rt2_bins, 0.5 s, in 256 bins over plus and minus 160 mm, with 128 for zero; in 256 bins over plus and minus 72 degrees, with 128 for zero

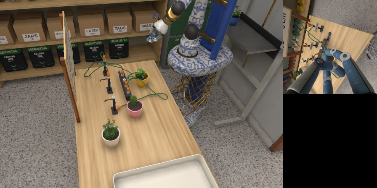R 441 35 252, 53 -25 -81, -74 34 -58, 18, tips 0 28 103, 7 -9 143, -5 -9 143. Base. Camera 1083 996 953, -38 -59 -71, -87 49 5

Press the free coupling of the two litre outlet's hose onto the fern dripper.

0 128 128 128 128 128 128 226 128 128 127 128 128 128 128 128 128 130 200 116
